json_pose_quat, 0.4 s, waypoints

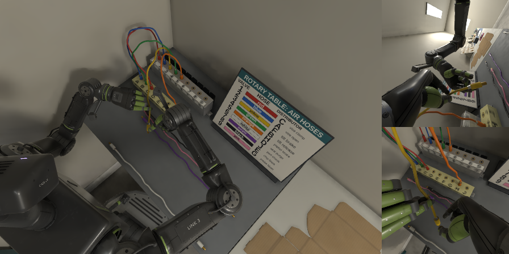R 425 29 167, -55 48 -68, 78 3 -62, 11, tips 15 28 124, 15 65 126, 6 44 74, -10 40 66, -22 39 60. L 463 78 220, 55 -59 -59, 15 77 -62, 0, tips 16 -38 126, 16 -55 126, 6 -45 63, -10 -43 56, -22 -42 51. Base. Camera 178 -307 1034, 35 23 -91, 57 -82 1
{"right": {"position": [0.425, 0.029, 0.167], "rotation": [0.397, -0.694, -0.598, 0.058], "gripper": 0.011, "thumb": [0.015, 0.028, 0.124], "index": [0.015, 0.065, 0.126], "middle": [0.006, 0.044, 0.074], "ring": [-0.010, 0.040, 0.066], "little": [-0.022, 0.039, 0.060]}, "left": {"position": [0.463, 0.078, 0.220], "rotation": [0.297, -0.026, 0.892, -0.339], "gripper": 0.000, "thumb": [0.016, -0.038, 0.126], "index": [0.016, -0.055, 0.126], "middle": [0.006, -0.045, 0.063], "ring": [-0.010, -0.043, 0.056], "little": [-0.022, -0.042, 0.051]}, "base": [0.000, 0.000, 0.000]}

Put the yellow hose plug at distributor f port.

{"right": {"position": [0.422, 0.046, 0.165], "gripper": 0.012, "thumb": [0.015, 0.029, 0.124], "index": [0.015, 0.066, 0.126], "middle": [0.006, 0.043, 0.074], "little": [-0.021, 0.039, 0.060]}, "left": {"position": [0.463, 0.079, 0.220], "rotation": [0.296, -0.026, 0.892, -0.340], "thumb": [0.017, -0.062, 0.117], "index": [0.020, -0.033, 0.118], "ring": [-0.010, -0.044, 0.056], "little": [-0.021, -0.042, 0.052]}}
